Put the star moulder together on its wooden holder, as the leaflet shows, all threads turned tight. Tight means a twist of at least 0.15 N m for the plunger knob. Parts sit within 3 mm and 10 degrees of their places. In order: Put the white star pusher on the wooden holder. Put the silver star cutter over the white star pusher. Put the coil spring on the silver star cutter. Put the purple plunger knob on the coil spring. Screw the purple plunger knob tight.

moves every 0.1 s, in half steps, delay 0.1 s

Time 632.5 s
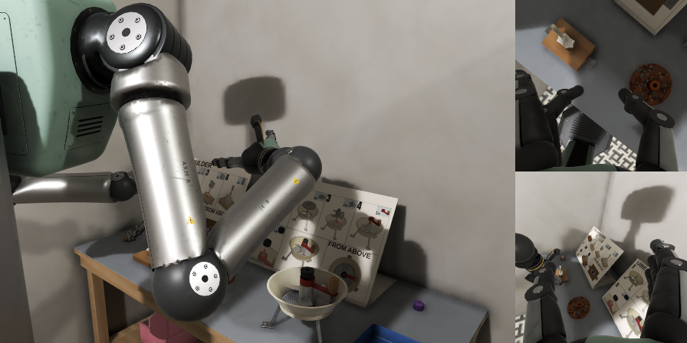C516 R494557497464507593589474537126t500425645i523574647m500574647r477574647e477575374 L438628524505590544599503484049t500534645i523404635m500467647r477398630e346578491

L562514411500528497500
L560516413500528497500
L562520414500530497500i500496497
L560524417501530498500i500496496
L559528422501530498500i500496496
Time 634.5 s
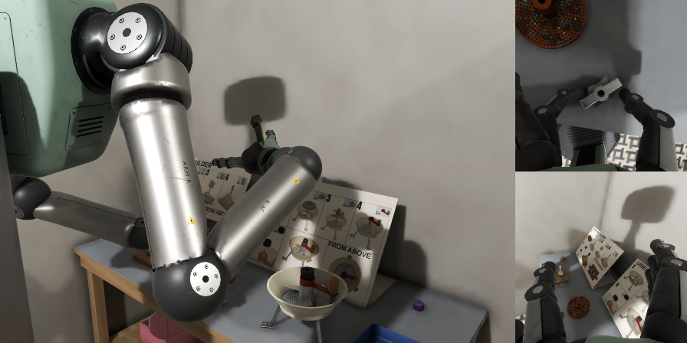C516 R494557497464507593589474537126t500425645i523574647m500574647r477574647e477575374 L469653492525589537582500443049t500534645i523398629m500467647r477398629e367580479

hold
Lt500498500m500502500
Lt500494500m500505500
Lm500506500
Lt500494500m500506500
Lt500494500m500506500
Lt500494500m500506500
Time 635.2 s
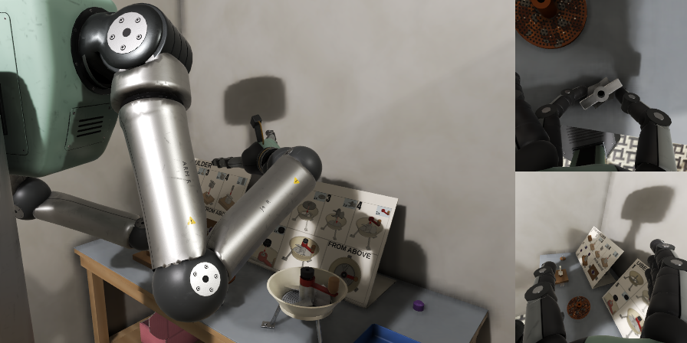C516 R494557497464507593589474537126t500425645i523574647m500574647r477574647e477575374 L469653492525589537582500443037t500528645i523398629m500474647r477398629e367580479

Lt500494500m500506500
Lt500497499m500504499
Lt500493497i500503503m500511496r500503503
Lt500490496i500505504m500517494r500506505
Lt500489496i500506505m500517494r500506505
Lt500488496i500506505m500517494r500506505
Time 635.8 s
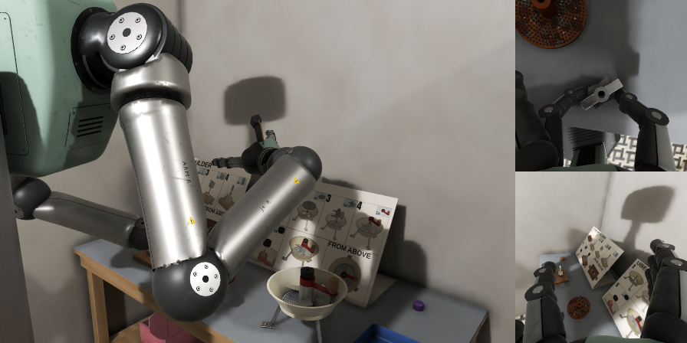C516 R494557497464507593589474537126t500425645i523574647m500574647r477574647e477575374 L469653492525589537582500443030t500525645i523402633m500477647r477402633e367580479

Lt500489497i500506505r500506505
Li500507505r500507505
Li500507504r500507504
L496496499i500507504r500507504
L496480499500500497500i500507504r500507504
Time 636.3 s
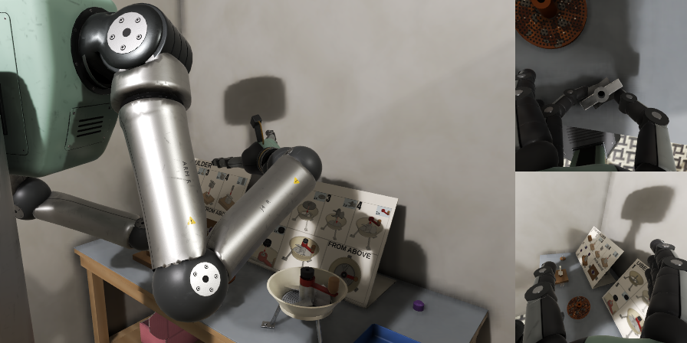C516 R494557497464507593589474537126t500425645i523574647m500574647r477574647e477575374 L469653492525589537582500443030t500525645i523411639m500477647r477411640e367580479

L492462504501502496500i500507504r500507504
L480444520500510490500i500507504r500507504
L461436538499520484500i500506503
L448436553500526480500e389508512
L439438564502528477500e383502502
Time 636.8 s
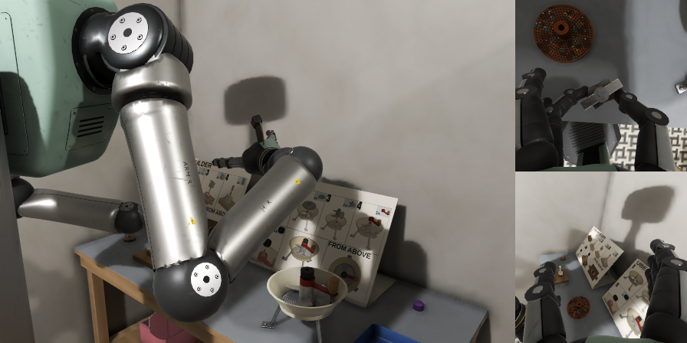C516 R494557497464507593589474537126t500425645i523574647m500574647r477574647e477575374 L464640498537587534576493435030t500525645i523421645m500477647r477420645e355581482

L434444571507528478500e390496500
L432452574509526482500e402488504
L434458575510524487500e419480514
L435460576512524491500e431472526
L434464578511522498500e442468537
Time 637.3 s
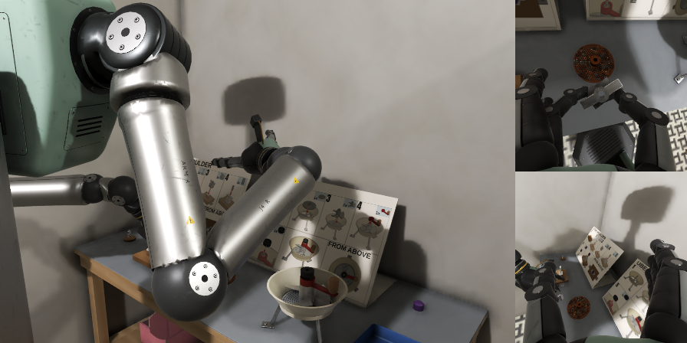C516 R494557497464507593589474537126t500425645i523574647m500574647r477574647e477575374 L447627517558577528556488418030t500525645i523422645m500477647r477421645e328579484

L431466578512520504500e454464545
L432470581510520510500e468460553
L432476581506522515500e480456560
L433484582502522521500e495454566
L434494581499522524500e508454569
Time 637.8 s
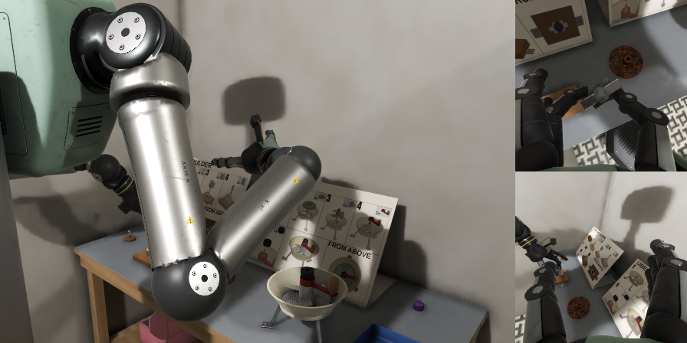C516 R493557497464507593589474537126t500425645i523574647m500574647r477574647e477575374 L429619539557579523539499408030t500525645i523422645m500477647r477421645e316569496

L438506579496522525500
L447522570495520524500
L465530546495512516500
L480530523497506508500
L492518507
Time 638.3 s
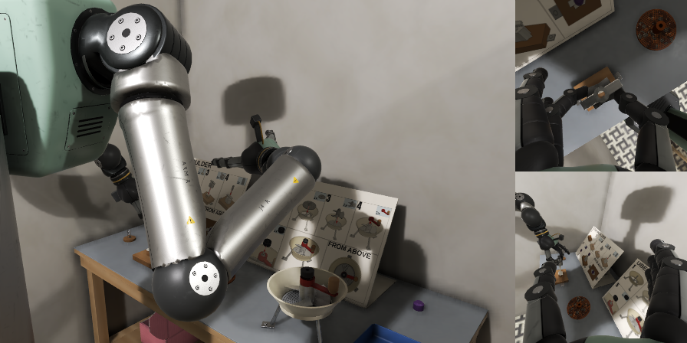C516 R494557497464507593589474537126t500425645i523574647m500574647r477574647e477575373 L416626557544589511523501403030t500525645i523422645m500477647r477421645e320559510

L496504502
hold
hold
L500510500
L500520500500500503500
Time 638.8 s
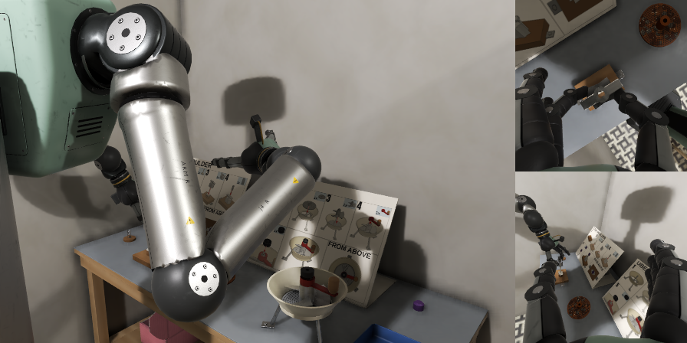C516 R493557497464507593589474537126t500425645i523574647m500574647r477574647e477575373 L415626557544589511523501403030t500525645i523422645m500477647r477421645e320559510

L500526500
L500526500
L500524497
L498518499501500498500
L498510499
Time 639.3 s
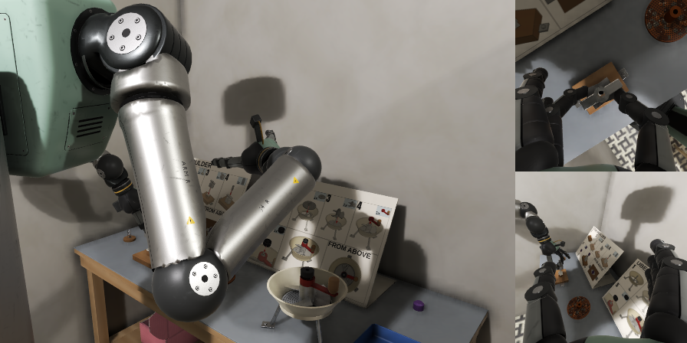C516 R494557497464507593589474537126t500425645i523574647m500574647r477574647e477575373 L415634558543589511522501403030t500525645i523422645m500477647r477421645e322561509

hold
hold
L500500497
L498502499
L498508499
L498514499
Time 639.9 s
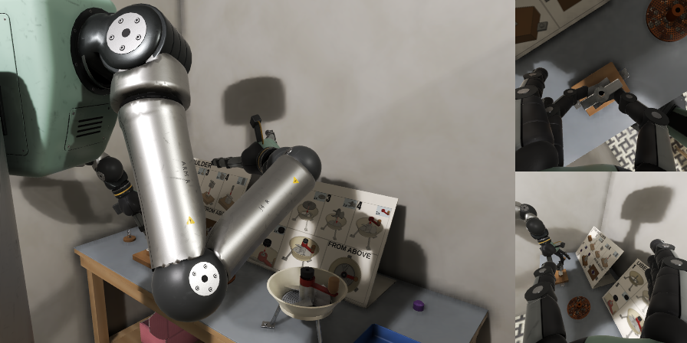C516 R494557497464507593589474537126t500425645i523574647m500574647r477574647e477575373 L415635558544589511522501403030t500525645i523422645m500477647r477421645e322562509

L498522496
L500524497
L498526499
L498526499
L500522497
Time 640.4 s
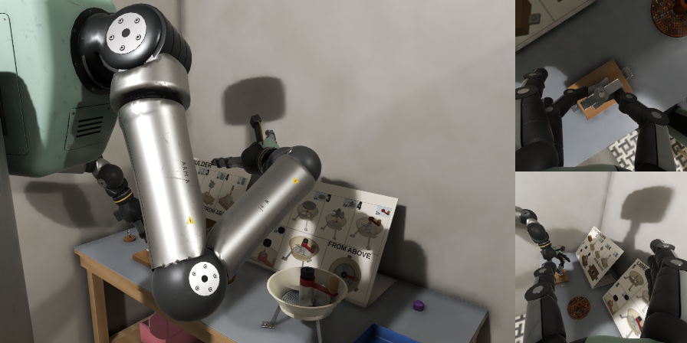C516 R494557497464507593589474537126t500425645i523574647m500574647r477574647e477575373 L415641557544589511522501403030t500525645i523422645m500477647r477421645e323563507

L500518497
L498518499
L498518499
L500516500
L498516499
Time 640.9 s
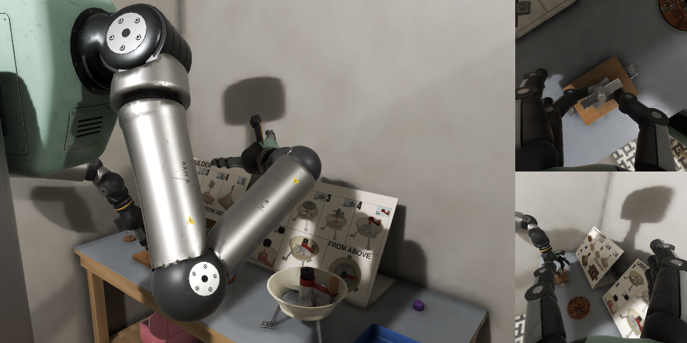C516 R493557497464507593589474537126t500425645i523574647m500574647r477574647e477575373 L415647557544589511522502403030t500525645i523422645m500477647r477421645e324565506

hold
L500502497
hold
hold
L500502500498500499500t500492498m500513496
Lt500497499m500505499
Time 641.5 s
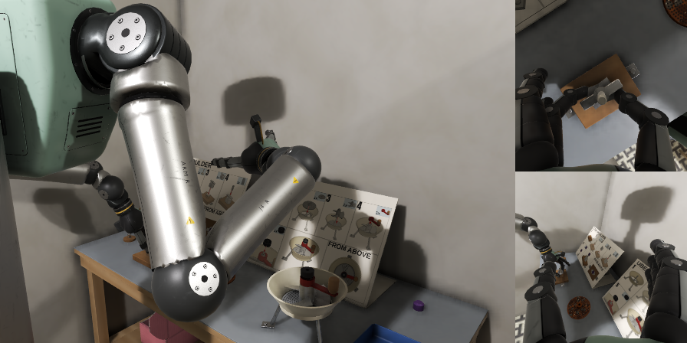C516 R493557497464507593589474537126t500425645i523574647m500574647r477574647e477575374 L415649557544589511522501403030t500525645i523422645m500477646r477421645e325565506

Lt500501500m500499500
L500500497
Lt500501500m500499500
L498494499t500501500
L496482499t500503500m500498500
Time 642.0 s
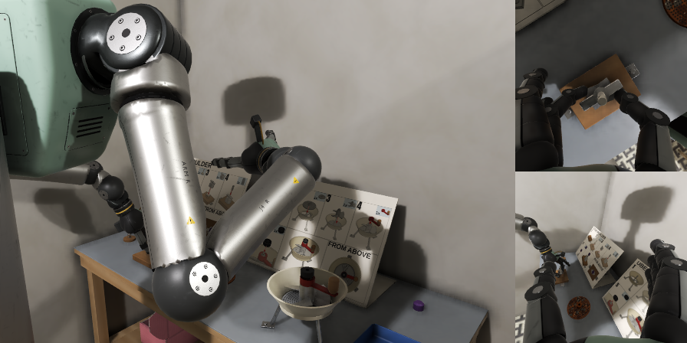C516 R494557497464507593589474537126t500425645i523574647m500574647r477574647e477575374 L415649557544589511522501403034t500527645i523422645m500475647r477421645e325565506

L492470497t500507500i500492496m500493500r500492496
L491462496t500508500i500486492m500492500r500486492e484486508
L488456496500498500500t500506500i500484490m500495500r500487492
L486440502500490500500t500503500i500487491r500489493
L483430510500480500500i500490492r500490493
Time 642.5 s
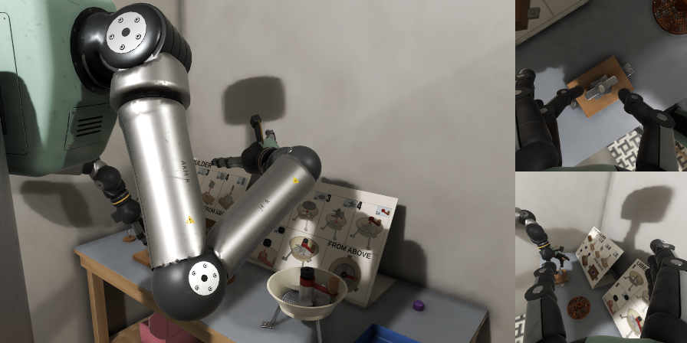C516 R494557497464507593589474537126t500425645i523574647m500574647r477574647e477575373 L413640557544589512524501403049t500534645i523408637m500468647r477408638e321563507

L478432519500466500500i500493494r500491493
L472444527500454500500i500495496
L473462532501450498500i500498499r500497497
L472476537501450498500i500499499
L472488537501448498500i500499500e508518483
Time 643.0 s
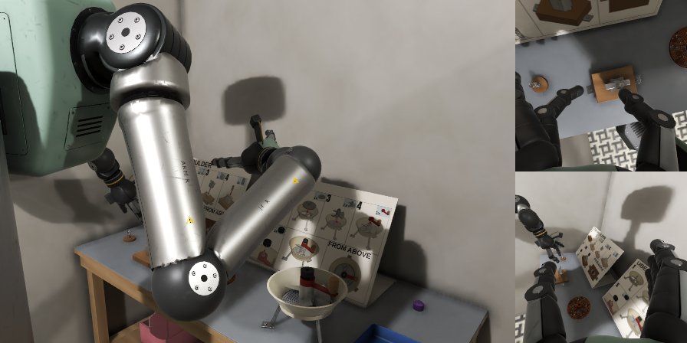C516 R493557497464507593589474537126t500425645i523574647m500574647r477574647e477575373 L407626564537589527558501419049t500534645i523398630m500467647r477398630e316562506

L473496540501448498500e520532470
L474504538501450498500e530540463
L473508540501448498500e536540462
L473514540503448500500e536536465
L473516540503448500500e536530472
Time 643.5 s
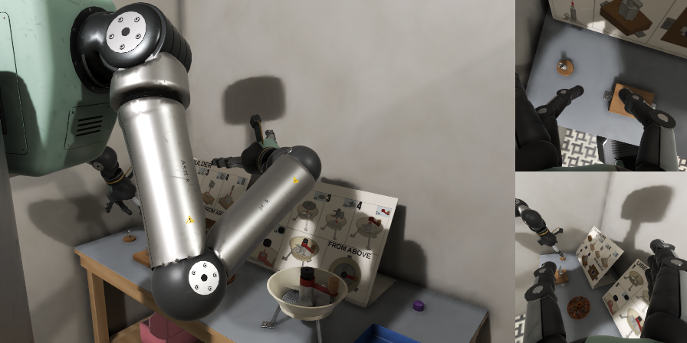C516 R493557497464507593589474537126t500425645i523574647m500574647r477574647e477575373 L399626576521588542590499456049t500534645i523397629m500467647r477398629e321570498

L473520540503448500500e533522482
L474524541503448500500e530512493
L476526542503448500500e532504504
L477526540503450500500e535498514
L480530537502452501500e540496520
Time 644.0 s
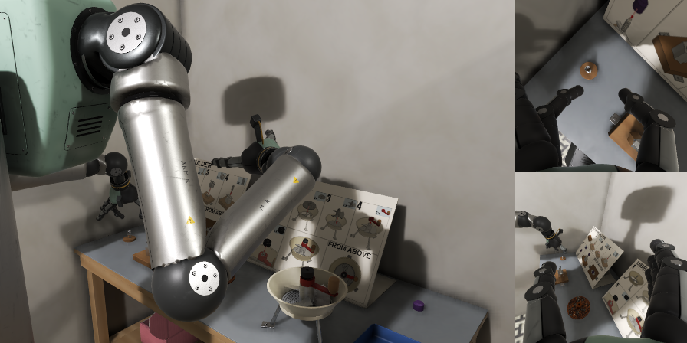C516 R494557497464507593589474537126t500425645i523574647m500574647r477574647e477575374 L391633587499588547600499503049t500534645i523397629m500467647r477398629e331575494

L483530532503456502500e546492522
L489526524504466501500e540492520
L495518516504478501500e529492514
L497508508502488501500
hold
